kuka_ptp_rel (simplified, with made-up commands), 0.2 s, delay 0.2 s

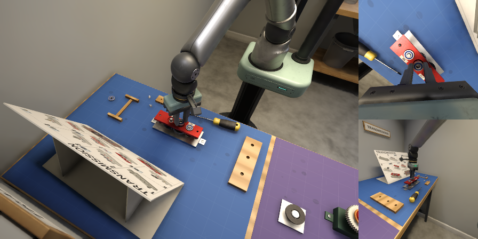R joints 21 38 3 91 -2 52 109, 576 -186 935, 0 0 -100, 81 -59 0, 24. Torso joints 524. Camera 977 -17 1496, -56 -25 -79, -45 89 5

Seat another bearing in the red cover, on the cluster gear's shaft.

PTP_REL {A1 0.05, A2 0.24, A3 -0.05, A4 0.27, A5 0.02, A6 -0.52, A7 -0.10}
GRIP(0.0)
